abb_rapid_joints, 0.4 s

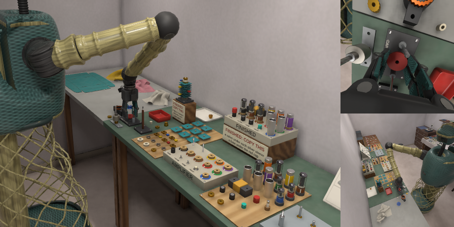R joints 111 28 44 127 84 50 4, 534 -70 46, -1 0 -100, 100 -1 -1, 46. Torso joints 696. Base. Camera -321 -1737 819, 52 77 -38, 83 -55 2
MoveAbsJ [110.7,27.6,43.9,126.6,84.3,50.2,3.7], vmax, fine, tool0;
g_MoveTo 46.4;
Set_torso [696.0];
Set_base [0.0,0.0,0.0];

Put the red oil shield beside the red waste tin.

MoveAbsJ [110.8,27.6,44.0,126.7,84.5,50.3,3.7], vmax, fine, tool0;
g_MoveTo 40.5;
